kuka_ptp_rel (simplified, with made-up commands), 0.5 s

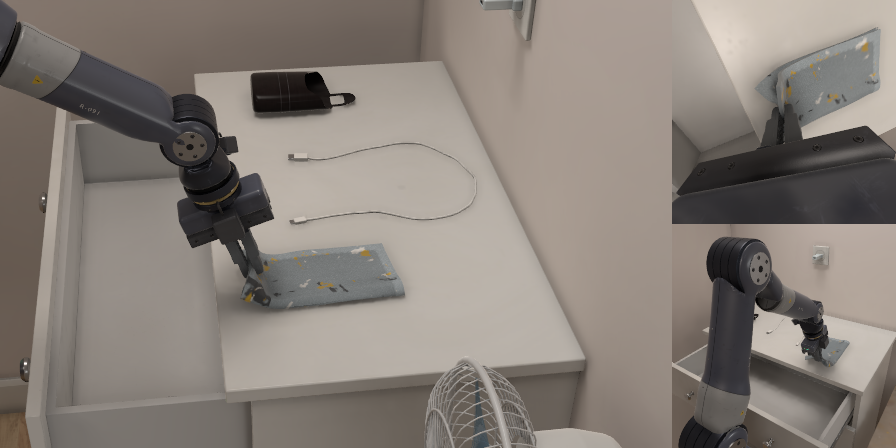R joints -1 28 94 0 40 -91, 546 11 989, 31 1 -95, 95 3 31, 5. Torso joints 511. Camera 466 -1152 1897, 13 80 -59, 99 -15 2

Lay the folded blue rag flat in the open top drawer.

PTP_REL {A1 -2.15, A2 -16.17, A3 5.12, A4 -3.79, A5 7.36, A6 7.95}
GRIP(0.0)
